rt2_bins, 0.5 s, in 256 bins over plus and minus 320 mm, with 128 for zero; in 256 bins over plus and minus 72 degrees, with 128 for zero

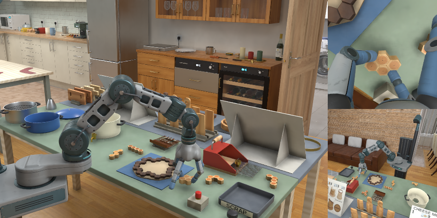R 603 -279 53, 0 0 -100, 32 -95 0, 37, tips 0 -27 158, 115 0 146, 0 29 158, -115 0 146. Base. Camera -206 -1278 765, 54 78 -31, 82 -57 0

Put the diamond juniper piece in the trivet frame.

0 116 174 137 128 128 102 220 128 128 128 125 128 130 128 128 128 131 128 130 128 128 128
